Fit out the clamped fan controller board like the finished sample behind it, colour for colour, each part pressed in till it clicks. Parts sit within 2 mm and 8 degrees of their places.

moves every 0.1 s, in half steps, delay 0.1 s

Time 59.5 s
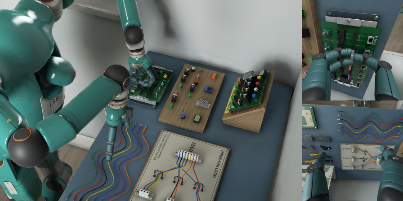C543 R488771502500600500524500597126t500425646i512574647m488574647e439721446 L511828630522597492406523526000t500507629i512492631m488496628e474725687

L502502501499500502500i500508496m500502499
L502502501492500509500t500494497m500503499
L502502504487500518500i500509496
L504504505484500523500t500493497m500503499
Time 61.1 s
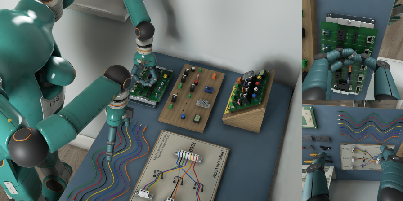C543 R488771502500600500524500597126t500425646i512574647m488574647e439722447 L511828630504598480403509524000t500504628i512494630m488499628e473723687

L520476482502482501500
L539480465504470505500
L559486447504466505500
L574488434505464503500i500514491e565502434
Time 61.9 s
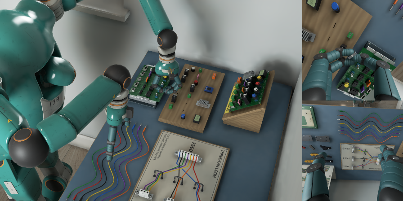C543 R488771502500600500524500597126t500425646i512574647m488574647e439722446 L534821610507599486402504482000t500504628i512494630m488499628e489724669

L567526442503462499500
L548536459504466500500
L528534477503478499500
L510530492
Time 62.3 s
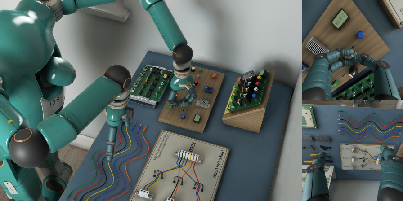C543 R488771502500600500524500597126t500425646i512574647m488574647e439722446 L547827598508599491409503458000t500504628i512494630m488499628e498730652

L500518500
hold
hold
hold
L498500499493490500500
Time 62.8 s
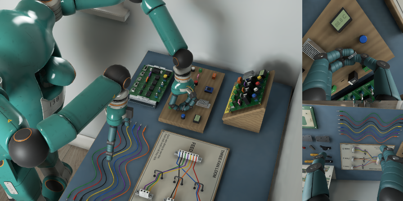C543 R488771502500600500524500597126t500425646i512574647m488574647e439722446 L548830598509599491410504456000t500504628i512494630m488499628e499733650

L498502499488482500500
L498502499493486500500
L498502499
L501504498
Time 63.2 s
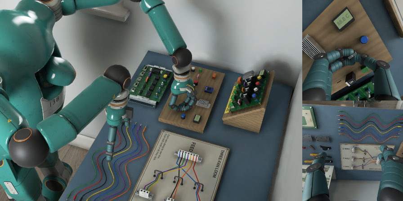C543 R488771502500600500524500597126t500425646i512574647m488574647e439722446 L547831598509599487414501449000t500504628i512494630m488499628e499733652

L500508500
hold
hold
hold
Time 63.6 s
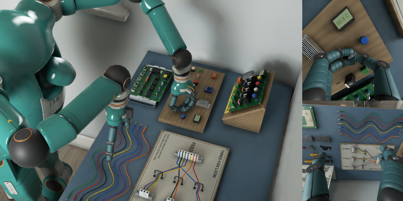C543 R488771502500600500524500597126t500425646i512574647m488574647e439722446 L547832598510599487414501448000t500504628i512494630m488499628e499734651

L500502500
Lt500492495i500511493m500506496
L500502500t500497498i500504498m500502499
Lt500501500i500499500m500499500
Lt500502500i500498500m500498500
Lt500503500i500497500m500496500
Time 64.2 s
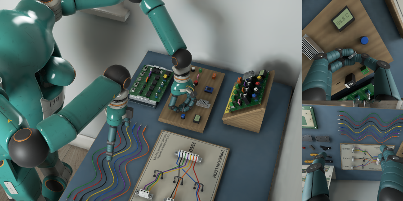C543 R488771502500600500524500597126t500425646i512574647m488574647e439722446 L547832598510599487414501448000t500505629i512493631m488499628e499734651

Lt500504500i500496500m500496500
Lt500510501i500491500m500489502
Lt500510502i500491500m500489503
Lt500510501i500495499m500488503
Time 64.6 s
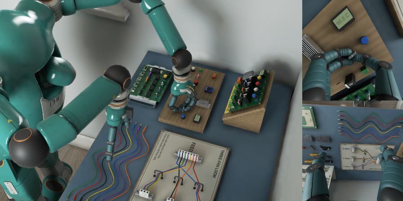C543 R488771502500600500524500597126t500425646i512574647m488574647e439722446 L547832598509599487414501448000t500509628i512489631m488494627e499734651

Lt500507501i500499500m500490503
Lt500505501i500501500m500492503
Lm500493503
L502504501t500502502i500501500m500494504
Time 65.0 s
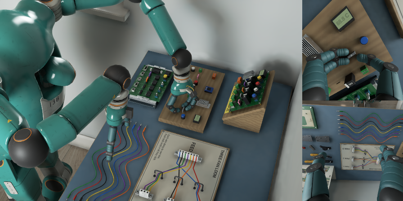C543 R488771502500600500524500597126t500425646i512574647m488574647e439722446 L547831597509599487414501448016t500518629i512484631m488485629e499734651

Lt500500501m500495503
Lt500496499i500502499m500500501
L502502501t500492497i500504498m500503499
L502494501t500490496i500506497m500506499
L500482500498502499500t500491496i500506497m500506498
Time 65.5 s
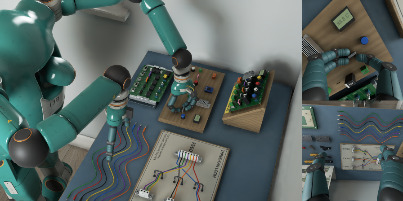C543 R488772502500600500524500597126t500425646i512574647m488574647e439722446 L547831598509599487414501448010t500514628i512487629m488486629e499734651

L500474500501512498500t500491496i500508497m500508497
L502482501503518499500t500495498m500505498e499486497
L500494500t500507505i500495504m500496504
Li500493504m500494504
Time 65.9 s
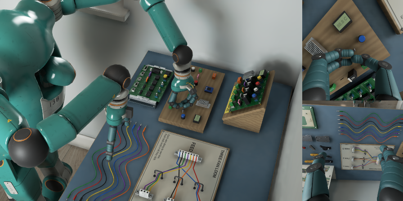C543 R488771502500600500524500597126t500425646i512574647m488574647e439722446 L547828598509599487410502456000t500506625i512494627m488492627e499731652

R500500500 L500500500
L502496501503508499500m500498501
L502490501505520499500
L501488498505530499500
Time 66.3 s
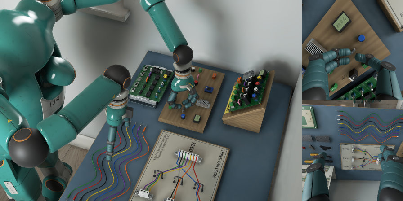C543 R488771502500600500524500597126t500425646i512574647m488574647e439722446 L548827598509599489407504462009t500514630i512487630m488487630e499731651

L502490497507536500500
L504494498507538500500
L503496499507538500500
L501498498507538500500
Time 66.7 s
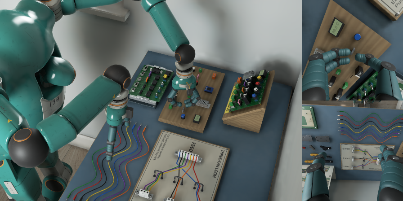C543 R488771502500600500524500597126t500425646i512574647m488574647e439722446 L548825597507599491401505486009t500514630i512487630m488487630e499731650

L501500498507538500500
L503504499507538500500e506500482
L504506498507536500500
L502508497506534501500
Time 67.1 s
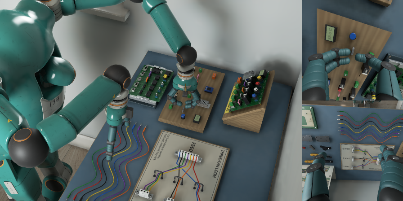C543 R488771502500600500524500597126t500425646i512574647m488574647e439722446 L548825597505600495401506515009t500514630i512487630m488487630e500732648

L501510498506530501500
L500510500503520502500
L500504500502508501500
hold
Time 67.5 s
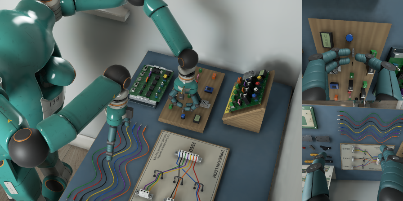C543 R488771502500600500524500597126t500425646i512574647m488574647e439722446 L549827597503600498406504533009t500514630i512487630m488487630e501734646

L500500500
hold
L500506500500494500500
L499512502500486500500
L499512502500488500500
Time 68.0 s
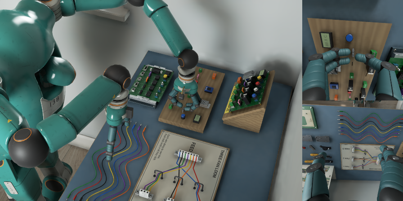C543 R488771502500600500524500597126t500425646i512574647m488574647e439722446 L549827597504600498405504531009t500514630i512487630m488487630e501734645

L500508500
hold
L500502500
Lt500497500i500501500m500501500
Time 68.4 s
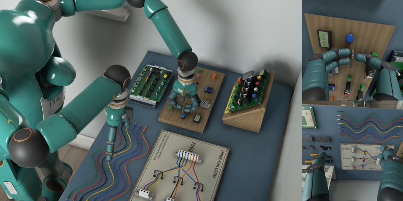C543 R488771502500600500524500597126t500425646i512574647m488574647e439722446 L548829597504600498404504526009t500514630i512487630m488487630e501735645

Lt500494500i500505500m500505500
hold
Lt500495500i500505500m500505500
Lt500496500i500505500m500505500
Lt500500498i500501499m500501499
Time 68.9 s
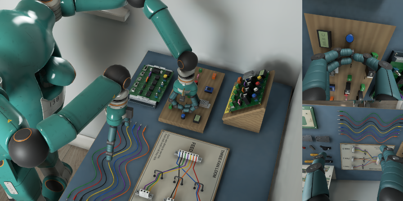C543 R488771502500600500524500597126t500425646i512574647m488574647e439722446 L548829597504600498404504526001t500509630i512491631m488491631e501735645

Lt500498497i500502498m500502498
hold
Lt500497499i500502499m500503499
Lt500496499i500503499
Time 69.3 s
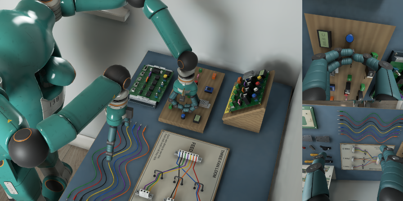C543 R488771502500600500524500597126t500425646i512574647m488574647e439722446 L548829597504600498404504526000t500509629i512492630m488492630e501735645

L500498500
L500494500t500495498i500504499m500504498
L500488500
L502484501t500495497i500505498m500505497
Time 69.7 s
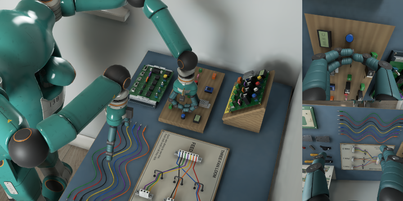C543 R488771502500600500524500597126t500425646i512574647m488574647e439722446 L548829597503600498404504526000t500508629i512492631m488492631e501735645

L500482500t500494496i500506497m500506497
L496478502
L483472513
L468468527500502500500
